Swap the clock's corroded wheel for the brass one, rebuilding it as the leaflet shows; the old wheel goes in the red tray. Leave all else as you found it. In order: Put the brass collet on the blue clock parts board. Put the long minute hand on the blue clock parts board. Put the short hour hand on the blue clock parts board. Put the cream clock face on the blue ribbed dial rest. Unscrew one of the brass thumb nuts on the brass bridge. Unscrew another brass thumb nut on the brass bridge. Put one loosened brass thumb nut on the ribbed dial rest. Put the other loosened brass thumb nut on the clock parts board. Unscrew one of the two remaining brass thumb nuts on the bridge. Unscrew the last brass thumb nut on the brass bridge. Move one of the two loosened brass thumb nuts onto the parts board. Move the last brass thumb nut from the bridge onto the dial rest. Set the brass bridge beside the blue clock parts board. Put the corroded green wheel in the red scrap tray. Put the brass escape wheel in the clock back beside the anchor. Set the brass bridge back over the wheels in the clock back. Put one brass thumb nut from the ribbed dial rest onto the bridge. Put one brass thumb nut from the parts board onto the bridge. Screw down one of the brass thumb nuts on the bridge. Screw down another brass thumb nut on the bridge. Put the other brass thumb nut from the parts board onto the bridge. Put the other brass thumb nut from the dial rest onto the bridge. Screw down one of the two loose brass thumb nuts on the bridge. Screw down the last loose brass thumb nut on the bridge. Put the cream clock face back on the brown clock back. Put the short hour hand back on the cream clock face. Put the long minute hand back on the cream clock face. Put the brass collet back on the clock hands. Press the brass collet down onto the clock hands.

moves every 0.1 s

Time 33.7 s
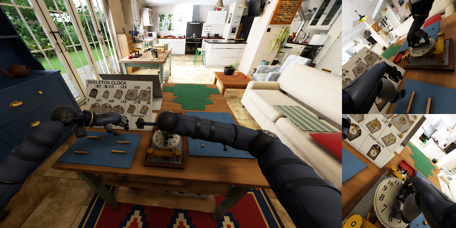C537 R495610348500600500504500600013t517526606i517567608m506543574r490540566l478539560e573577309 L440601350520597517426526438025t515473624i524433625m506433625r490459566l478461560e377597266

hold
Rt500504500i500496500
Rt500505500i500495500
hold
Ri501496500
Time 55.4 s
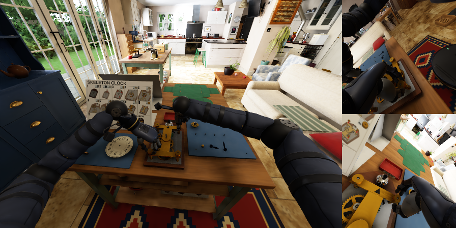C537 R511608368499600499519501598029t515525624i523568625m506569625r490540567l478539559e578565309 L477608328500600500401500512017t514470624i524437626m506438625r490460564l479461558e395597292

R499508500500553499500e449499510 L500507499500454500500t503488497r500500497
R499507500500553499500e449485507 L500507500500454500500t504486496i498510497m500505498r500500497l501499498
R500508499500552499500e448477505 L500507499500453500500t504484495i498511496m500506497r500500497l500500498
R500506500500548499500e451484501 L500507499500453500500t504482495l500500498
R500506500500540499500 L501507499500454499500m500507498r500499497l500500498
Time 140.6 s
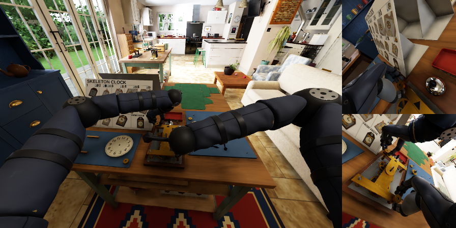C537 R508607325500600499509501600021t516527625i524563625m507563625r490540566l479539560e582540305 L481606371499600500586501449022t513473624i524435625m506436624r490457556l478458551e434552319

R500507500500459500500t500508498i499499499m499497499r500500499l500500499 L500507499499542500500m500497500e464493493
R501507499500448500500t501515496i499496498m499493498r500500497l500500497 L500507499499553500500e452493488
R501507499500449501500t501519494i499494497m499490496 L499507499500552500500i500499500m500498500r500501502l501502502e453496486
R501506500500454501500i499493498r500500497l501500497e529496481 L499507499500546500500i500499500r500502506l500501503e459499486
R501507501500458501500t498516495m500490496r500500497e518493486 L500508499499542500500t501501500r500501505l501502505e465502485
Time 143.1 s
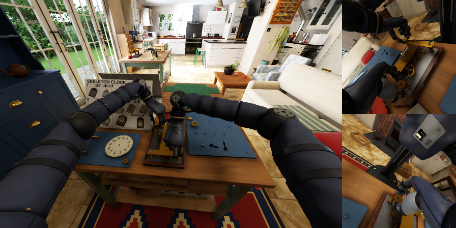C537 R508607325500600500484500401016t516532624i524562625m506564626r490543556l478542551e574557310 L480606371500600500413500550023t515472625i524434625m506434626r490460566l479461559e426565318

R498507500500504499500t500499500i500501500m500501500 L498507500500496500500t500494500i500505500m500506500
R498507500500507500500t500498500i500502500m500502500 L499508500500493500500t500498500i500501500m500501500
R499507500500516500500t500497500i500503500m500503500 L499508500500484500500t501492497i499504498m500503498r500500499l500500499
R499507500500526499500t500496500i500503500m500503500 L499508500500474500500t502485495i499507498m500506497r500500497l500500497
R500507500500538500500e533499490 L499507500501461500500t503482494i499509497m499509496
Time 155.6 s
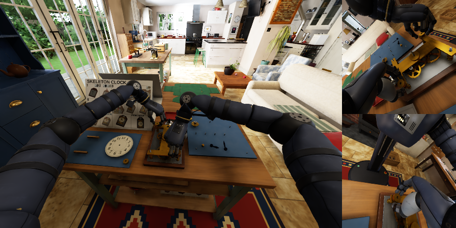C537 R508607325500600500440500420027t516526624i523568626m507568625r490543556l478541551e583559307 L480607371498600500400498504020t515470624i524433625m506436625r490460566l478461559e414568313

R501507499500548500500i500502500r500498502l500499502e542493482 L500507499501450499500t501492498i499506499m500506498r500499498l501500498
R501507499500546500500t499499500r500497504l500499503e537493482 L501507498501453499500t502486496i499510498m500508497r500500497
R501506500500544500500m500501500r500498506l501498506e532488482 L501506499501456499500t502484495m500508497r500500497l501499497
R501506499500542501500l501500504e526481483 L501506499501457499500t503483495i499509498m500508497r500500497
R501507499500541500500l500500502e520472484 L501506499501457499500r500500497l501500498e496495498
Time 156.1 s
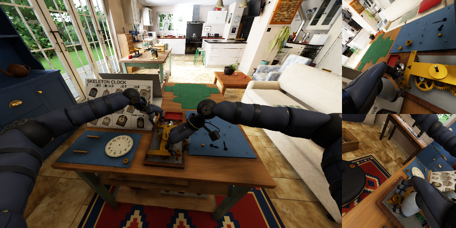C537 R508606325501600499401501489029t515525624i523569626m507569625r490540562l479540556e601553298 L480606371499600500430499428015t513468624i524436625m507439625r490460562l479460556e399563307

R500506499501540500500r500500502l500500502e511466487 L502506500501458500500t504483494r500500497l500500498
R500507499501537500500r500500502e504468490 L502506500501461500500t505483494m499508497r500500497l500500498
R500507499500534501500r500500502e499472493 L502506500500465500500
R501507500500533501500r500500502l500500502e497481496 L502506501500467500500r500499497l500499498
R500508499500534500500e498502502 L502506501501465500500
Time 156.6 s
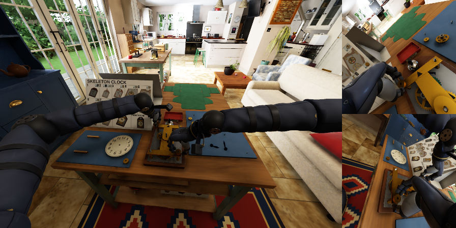C537 R508606325501600500415501552029t515525624i523569626m507569625r490540565l478539559e604537294 L480606371500600500491500400015t513469624i524437625m506440625r490459558l479460553e404561310

R500508500500538500500l501500501e495517508 L502506501501461501500
R500507501500542500500 L502506501500458501500t505482494m500506497r500499499l500499499
R500507501500546500500 L502506502500453501500
R499507501500552499500e461496522 L502507502500447500500e549500516
R499507501500554499500e452494523 L502507502500445501500t506482495r499499499e551486513
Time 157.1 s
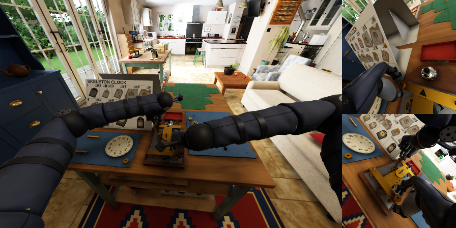C537 R508606325500600499482501598029t515525624i523569626m507569625r490540566l479540559e594542301 L481606371501600499569499428015t512469624i524438625m506439624r490458557l478458552e422562317

R499508502501550499500e451495520 L501507502500449501500e548475509
R500508501501538499500 L501506502501461501500e537479505
R500507500500520499500 L501506502501479501500t508482494r500499500l500500499e521490502
Le509496501
hold
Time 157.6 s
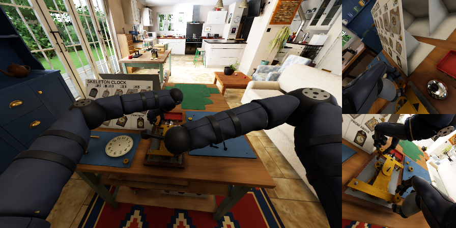C537 R507606325500600500526500597029t515525624i523569626m507569625r490540566l479540559e579540307 L481607371500600500594501466015t513468624i524437625m506439625r490457556l478458551e437554320

hold
R501509501t500504500i501493499m500495500 L500506503500501500500t504490498i499504499m500504499
R501509501500499499500 Lt500499500i500501500m500501500e500493499
R501508501500497499500t500504500i500494500m500495500 L500507503500503500500t500501500i500499500m500499500
R501507501500493500500t500504500i500496500m500495500 L500507502500507500500t501502500i500497500m500497500
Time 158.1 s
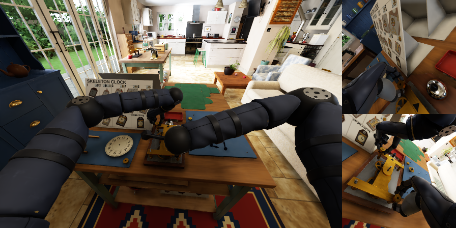C537 R508606325501600500523500597020t516528624i524563626m507564625r490540566l479540559e580540307 L481606371500600500593500463019t512471624i524436626m506437625r490457556l478458551e437552319

R501507501500484500500t499499500i499500500m500499500 L500507501500516500500t501503500i500496500m500496500
R501508500499474500500t500506498i499498499m500499499 L500507500499527500500t502504500i500496500m500495500r500501502l500501501
R500508500499459500500t500513496i499495498m500497498r500500497l500500497e539502484 L499507500499542500500t502503500i500497500m500496500r500502503l501503503e463492494
R500507499499448501500t501519494i499492497m499493497e547503479 L499507500500553500500r500503504l501502505e453491487
R501506500500449501500r500500497e542503478 L500506499500552500500r500501506e454495486
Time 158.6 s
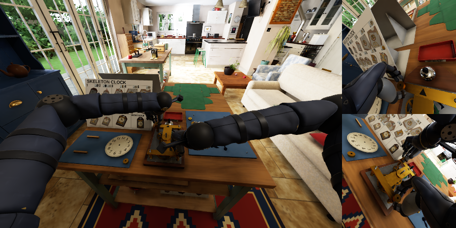C537 R508607325501600499457502590017t516531624i524563625m506562624r490540563l479540557e595541300 L481606371499600500548500412028t514475624i524431626m506432625r490460560l478461555e422549316

R501507500500454501500i499490497r500500497l501501498e529497481 L500507499500547500500t501500500m500499500e460500486
R500507500500458501500m500493497l501501498e519494486 L500507500500543500500r500500504l500499503e465502486
R500507500500462501500r500500497l500501498 L499507500500539500500e471502487
R500506501499465501500r500501497l500500498 L499507500500536499500r500500502l500500502
R501506500499466501500 L499507500499535499500
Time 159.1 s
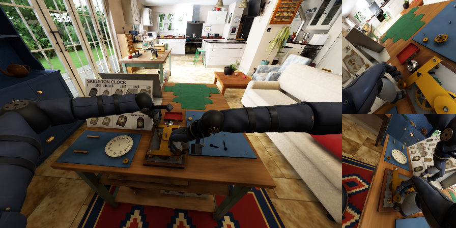C537 R508606325501600499408502540016t516531624i524563625m506561624r490541559l479541554e604540294 L481606371499600500476500403029t515475624i524431626m506431625r490460565l478460558e405550309

R500507500500465501500m500494498r500501498l500501498e500517504 L499507500499535499500r500500501l501500501
R500507500500463501500e495522508 L500507500500537499500l501500501
R500506500500461500500t500514496i498491497m500495498r500501498l500501498e491525511 L500507500500539499500
R500507500500461500500t500516495i498490497m500494497e486524513 L499507501500539500500
R500507500500461500500t500513497i498491498m500495498r500501499e479519515 L500507501500539500500e504520505
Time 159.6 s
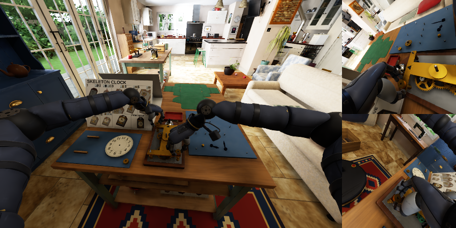C537 R508607325501600500402501480016t515531624i524563625m506561624r490542556l478542551e601552299 L480606371499600500424499435029t515475624i524431626m506431625r490460566l479461559e400554306

R501506500500461500500t500511497i499492498r499502499e475513515 L501507500500540500500e511530506
R501507501500458500500t500510498m500496499e469509517 L500508500500543500500e521537511
R500507501500452500500t501510497e461507518 L499508500499549500500e534530515
R500507501500449500500m500495498e455504518 L500508500499552500500e546513520
R500507500499451500500t501512496i498491497m499494497e456502515 L501507500500551500500e551498520
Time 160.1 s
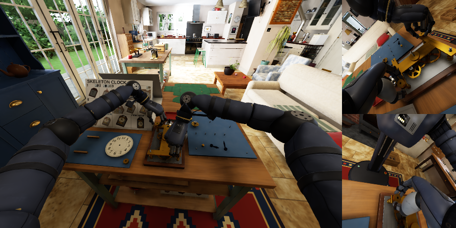C537 R508607325500600500448500414017t515531624i524563626m507562625r490543556l478542551e584557307 L480606371500600500401500513029t515475624i524431626m506431625r490460566l479461559e414568313

R501507500500459500500t501514496i498490497m499493497e463499510 L501506500500543500500e550490517
R501507500500477499500t501516495i498489496 L501506500500524501500
R501507500501492499500t501512496i499491497m500495498
Rt501511497
hold
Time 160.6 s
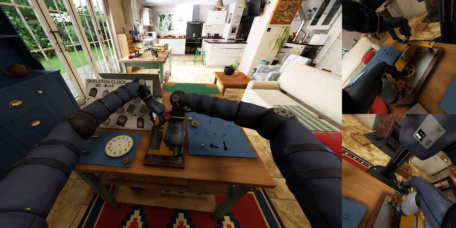C537 R508606325500600500485500401016t515531624i524563625m506562624r490543556l478542551e574557310 L481606371500600500413500550029t515475624i524431626m506431625r490460566l479461559e427565318

Rt500507498i499495498m500497499 L500507500t500495500i500506500m500505500
R501507501500501500500t500502500i500499500m500499500
R500507501500502500500t500499500i500501500m500501500 L500508500500499500500t500495500i500506500m500505500
R500507500500504500500t500498500i500502500m500502500 L500508500500496500500t500496500i500501499m500505500
R500507500500508500500t500497500i500503500m500503500 L499508500500491500500t500499500i500503499m500501500
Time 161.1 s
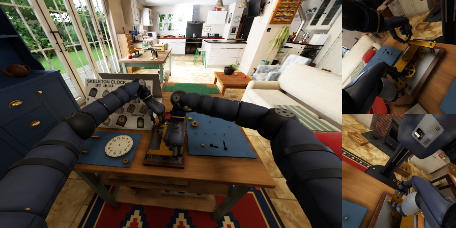C537 R508606325500600500480500402021t515529624i524565626m506564625r490543556l478542551e574557310 L481606371500600500411500546019t515470625i524435626m506437626r490460566l479461559e425566317

R500507500500518500500t500497500i500503500m500503500 L499508500500482500500t501494498i499506498m500502498r500500499l500500499
R500507500500529500500 L499507500500471500500t501488496i498509498m500505497r500500497l500500497
R501507500500540500500i500502500m500502500r500498504l501498502e535498489 L500507500501459500500t502485495i498510497m500507497
R501507499501547500500t500499500m500502500l500499503e542492484 L500507499501451500500t503484495i498511497m499507497r500500497l501499498
R501507499501548500500i499501500r500498507l501498506e541492482 L500506499501451499500r500500497l501499498
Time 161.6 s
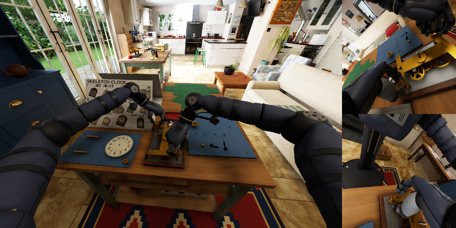C537 R508606325501600500424501435027t515526624i524569626m506568625r490541559l478540553e589556306 L480606371499600500402499481016t514468624i524437625m506438624r490460563l479460556e408567311

R500507500500545500500r500500504l500499504e535491482 L500506499501454499500l501499498
R500507500500543500500t500499500r500500503l500500502e529487483 L500507500501456500500m500506498r500500497l500500498
R500507499501542500500r500500502l500500502e524478483 L501507500500457499500l500500498
R500507499501541501500r500500502l501499502e518468484 L501507500500458499500r500499497l500500498e498496500
R500507500501540501500r500500502l501499502e510465486 L501507500500459500500
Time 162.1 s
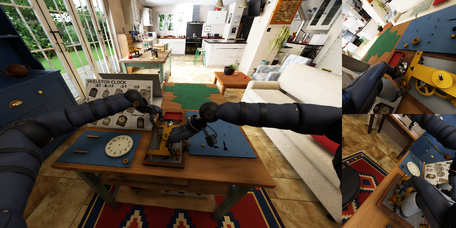C537 R508606325501600500400501500028t514525624i523569626m506568625r490541564l478539558e603546297 L480606371499600500438500421015t514469624i524437625m506439624r490460559l479459553e399563307

R500507500500536501500e501465490 L501507500501462500500r500499498l500499498
R500507499500532500500r500499501l500500501e495467493 L501507500501466500500
R501507499500531500500e495479496 L501507501500468500500
R500508499500532500500e498503502 L501507501500467500500m500505498r500499499
R500508500500536500500e501524508 L502507501500463501500
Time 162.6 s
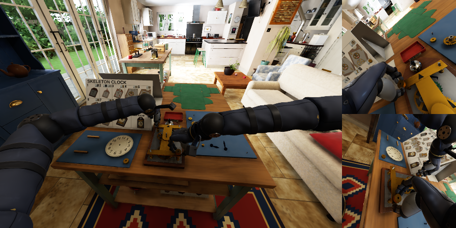C537 R508607325501600499422501563028t514525624i523569626m506568625r490540566l478539560e603535294 L481606371500600501504501400015t514469624i524437625m506439624r490458557l478458551e407562311

R500507502500540500500e495529513 L502507501499459501500
R500507502501545500500e482517517 L501506501499455500500t505483494r499499499
R499507501501551499500e464504522 L501506501500449500500
R499507500501554499500e453498524 L501505501500445501500e551488514
R499507501500551499500e451492520 L501505501500448501500e549475511
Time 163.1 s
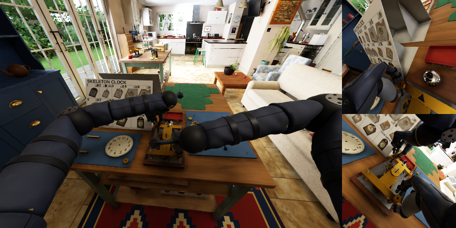C537 R508606325500600500499500600028t514525624i523569626m506568625r490540566l478539560e590542303 L481606371500600500580500440016t513469624i524438625m506439624r490457556l478458551e427560318

R500507500500540499500e458490514 L501504501500458501500e540475504
R500507500500522499500e476494506 L500503501500477500500e521486503
R500508500500507499500 L500504501
hold
Lt507482494
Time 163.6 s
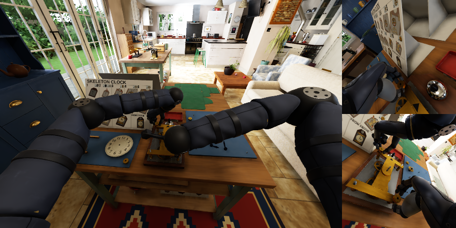C537 R508606325500600500526500596028t514525624i523569626m506568625r490540566l478539560e579540307 L481606371500600501594501465016t513469624i524438625m506439624r490457556l478458551e437554319

R500507500t501504500i500494499m501496500 Lt504489497i499505498m500503499
R500506499500499500500 Lt501498500i500501500m500501500
R500506499500498500500i500495500m500495500 L500504501499502500500t500501500i500499500m500499500e501493500
R500507499500496500500t500503500i500496500m500495500 L500505501499504500500t500502500i500497500m500497500e499489499
R500507500500491500500t500501500i500501500m500499500 L500506500499509500500t500503500i500496500m500496500e495485498
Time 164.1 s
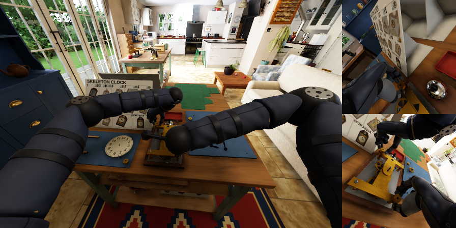C537 R508606325501600500522500598019t515529624i524563626m506563625r490540566l478539560e580539306 L481605371499600501592501461021t512473624i524436625m506436625r490457556l478458551e437552319

R500507500500481500500t501507498i500497498m500498498r500500499l501501499 L500507499499519500500i500496500m500496500e486482496
R500507499500469500500t501514496i499494498m499495497r500500497l501500497 L500507499499531500500t501502500e475484494
R500507499500455500500t501512496l501500497 L500508499499546500500i500498500m500498500r500502502l500501501e459493491
R500507500499448500500t500510497r500500497l501500497 L500507499500554500500t502501500r500502506l501502505
R500507500500451501500t500511497i499493498r500500497l501501497e538501479 L499507499500550500500i500499500m500499500r500500505l500501504
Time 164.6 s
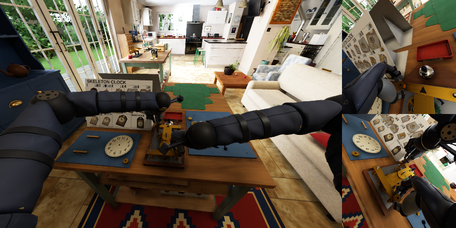C537 R508606325502600499461501592017t516531623i524564625m505562624r490540563l479539556e596541300 L481605371499600500551501414027t513475624i524432625m506432625r490459559l478460553e421546315

R500507500500456501500t500513496i499492497m500494498e527493482 L499507500500545500500r500500503l500501503
R501507500499459501500t500514496r500500497l500500498 L500507500500541499500r500500502l500500502
R500507500499463501500i499492498l500500498 L499507500500538499500r500500502
R500506500500465501500r500501497l500500498 L499507500499535500500m500499500r500500502l501500502
R500506500500465501500e502511501 L500507500499535500500r500500502e481505491
